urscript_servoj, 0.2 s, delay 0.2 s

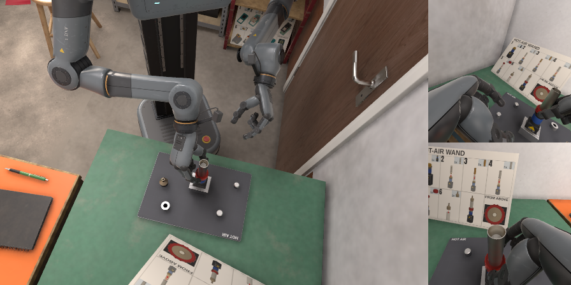R joints 13 29 -52 116 -14 -87 123, 514 -74 125, 36 37 -86, 61 -79 -8, 17, tips 16 22 123, 25 68 124, 6 44 72, -13 41 64. L joints -18 43 -36 134 -6 -35 96, 433 81 167, 24 -75 -61, -95 -30 0, 28, tips 17 -16 123, 26 -76 125, 6 -44 74, -13 -40 66. Torso joints 696. Camera 744 -187 864, -37 22 -90, 33 94 10
servoj([0.2230, 0.4995, -0.9147, 2.0242, -0.2442, -1.5255, 2.1437]) # right
rq_move(209) # right
set_thumb([0.016, 0.022, 0.123]) # right
set_index([0.025, 0.068, 0.124]) # right
set_middle([0.006, 0.044, 0.072]) # right
set_ring([-0.013, 0.041, 0.064]) # right
servoj([-0.3211, 0.7526, -0.6240, 2.3473, -0.0965, -0.6140, 1.6738]) # left
rq_move(181) # left
set_thumb([0.017, -0.016, 0.123]) # left
set_index([0.026, -0.076, 0.125]) # left
set_middle([0.006, -0.044, 0.074]) # left
set_ring([-0.013, -0.040, 0.066]) # left
set_torso([0.696])

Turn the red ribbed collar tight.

servoj([0.2508, 0.3374, -0.9222, 1.9089, -0.3530, -1.7372, 2.3192]) # right
rq_move(251) # right
set_thumb([0.019, 0.046, 0.117]) # right
set_index([0.023, 0.046, 0.117]) # right
set_middle([0.006, 0.044, 0.067]) # right
set_ring([-0.013, 0.041, 0.059]) # right
servoj([-0.3201, 0.7535, -0.6234, 2.3470, -0.0947, -0.6139, 1.6740]) # left
set_index([0.026, -0.077, 0.125]) # left
